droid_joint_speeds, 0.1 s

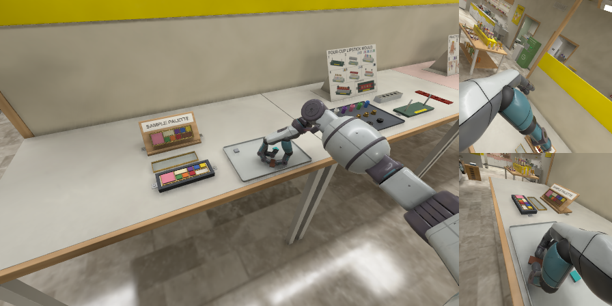R joints 54 52 -17 84 92 -83 -36, 688 -419 8, -24 21 -95, 65 76 0, 6, tips 24 38 133, 27 73 135, 9 54 92. L joints 125 43 -56 135 48 -115 149, 620 100 580, 76 -48 -44, -53 -85 0, 119, tips 21 14 152, 30 -130 154, 6 -130 154. Torso joints 449. Head -23 40. Camera 210 -33 565, 70 -30 -65, -39 -92 0

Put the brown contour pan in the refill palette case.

[0.00, 0.00, 0.00, 0.00, 0.00, 0.00, 0.00, 1.00, 0.000, 0.000, 0.000, 0.000, -0.011, -0.007, 0.000, 0.000, 0.000, 0.00, 0.00, 0.00, 0.00, 0.00, 0.00, 0.00, 0.00, 0.000, 0.000, 0.000, 0.000, 0.000, 0.000, 0.000, 0.000, 0.000, 0.000, 0.00, 0.00]
